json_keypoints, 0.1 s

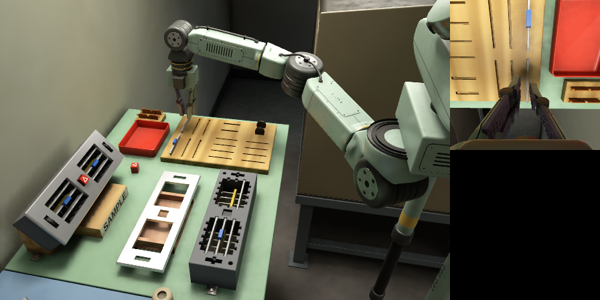R 781 -343 60, -1 1 -100, 100 0 -1, 15. Base. Camera 428 666 706, 18 -78 -61, -98 -21 -2
{"arm": {"points": [781.6, -343.6, 180.4, 763.4, -342.6, 60.5, 798.3, -342.6, 60.3]}, "base": [0.0, 0.0, 0.000]}

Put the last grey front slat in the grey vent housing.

{"arm": {"points": [785.7, -346.9, 163.4, 768.4, -347.1, 43.4, 803.4, -347.0, 43.5]}, "base": [-0.1, 0.0, 0.000]}
